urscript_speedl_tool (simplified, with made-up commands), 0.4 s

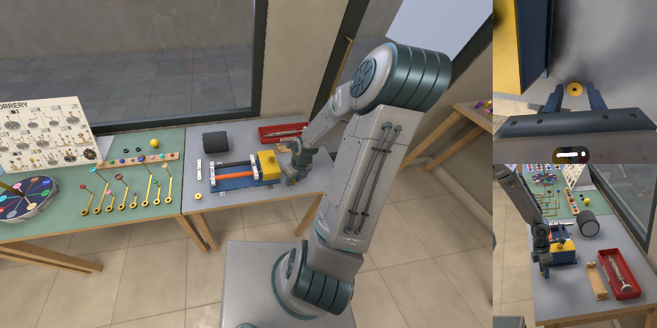R 204 675 436, 0 100 0, 90 0 43, 42. Base. Camera 694, 0 78 62, 100 0 0

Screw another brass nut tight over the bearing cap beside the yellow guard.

speedl(in_tool([0.000, 0.000, 0.002, 0.00, 0.00, 0.00]), a=5)
rq_move(251)
set_base([0.000, 0.000, 0.000])
